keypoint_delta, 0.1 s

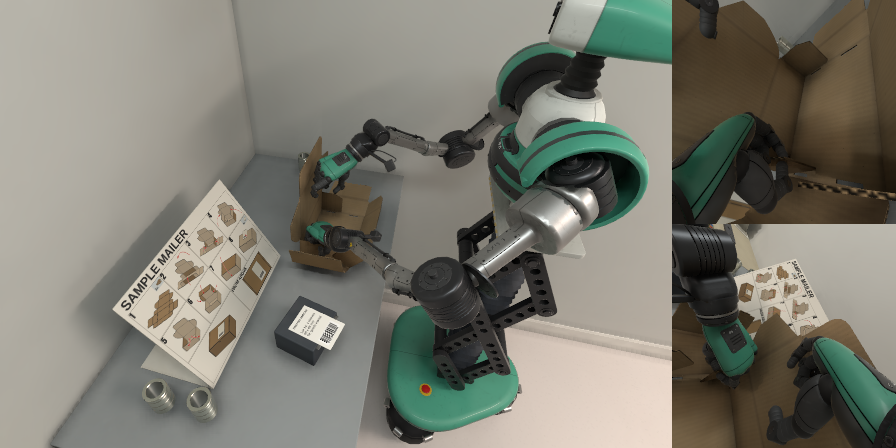R -18 679 825, -33 94 4, -76 -25 -60, 36, tips 15 12 112, 15 82 113, 6 44 74, -10 40 66, -22 39 60. L -39 831 759, -32 94 10, 33 20 -92, 0, tips 14 -37 105, 19 -52 109, 7 -45 62, -10 -43 56, -22 -41 51. Base. Camera 878, 1 69 72, 100 -2 0

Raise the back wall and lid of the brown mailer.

R463495494497500500496498501t500500500i500501500m500500500r500500500l500500500 L498512496502500497501501497t505482490i504517487m500501500r500501500l500500500 B500500500
